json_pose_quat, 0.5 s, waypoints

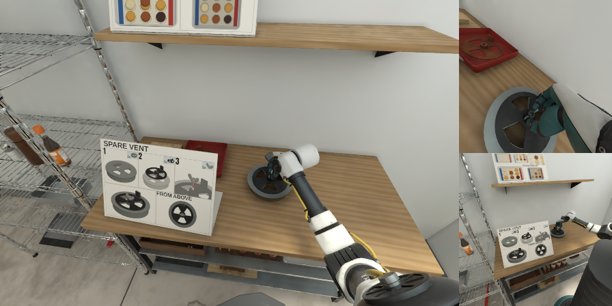R 520 -393 77, 4 17 -98, 96 -27 0, 10, tips 15 29 124, 15 65 125, 6 43 74, -10 40 66, -21 39 59. Base. Camera 69 -35 702, 68 -26 -68, -36 -93 0
{"arm": {"position": [0.520, -0.393, 0.077], "rotation": [0.054, -0.793, -0.603, -0.069], "gripper": 0.010, "thumb": [0.015, 0.029, 0.124], "index": [0.015, 0.065, 0.125], "middle": [0.006, 0.043, 0.074], "ring": [-0.010, 0.040, 0.066], "little": [-0.021, 0.039, 0.059]}, "base": [0.000, 0.000, 0.000]}

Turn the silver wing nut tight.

{"arm": {"position": [0.520, -0.392, 0.076], "rotation": [0.040, -0.887, -0.454, -0.075], "gripper": 0.013, "thumb": [0.015, 0.027, 0.125], "index": [0.015, 0.067, 0.126], "little": [-0.021, 0.039, 0.060]}}
